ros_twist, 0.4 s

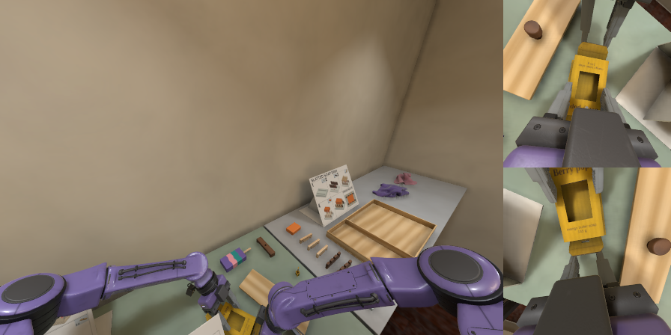R 418 -24 904, 10 24 -97, 93 -36 0, 35. L 463 86 911, -21 -54 -82, -93 37 0, 55. Base. Camera 142 3 1586, 92 3 -39, 4 -100 0

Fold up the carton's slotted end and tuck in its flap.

right_twist: {linear: {x: 0.016, y: 0.040, z: 0.003}, angular: {x: 0.35, y: -0.14, z: 0.00}}
right_gripper: {position: 0.035}
left_twist: {linear: {x: 0.000, y: 0.000, z: 0.000}, angular: {x: 0.00, y: 0.00, z: 0.00}}
left_gripper: {position: 0.055}
cmd_vel: {linear: {x: 0.000, y: 0.000}, angular: {z: 0.002}}
